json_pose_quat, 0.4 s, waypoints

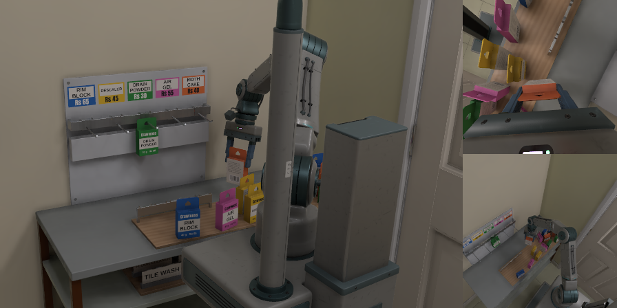R 554 -214 142, -10 23 -97, 92 40 0, 62. Base. Camera -882 835 818, 76 -54 -34, -57 -82 3
{"arm": {"position": [0.554, -0.214, 0.142], "rotation": [0.107, -0.544, -0.830, -0.070], "gripper": 0.062}, "base": [0.000, 0.000, 0.000]}

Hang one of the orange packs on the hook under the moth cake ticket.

{"arm": {"position": [0.578, -0.190, 0.183], "rotation": [0.074, -0.833, -0.537, -0.107], "gripper": 0.061}}
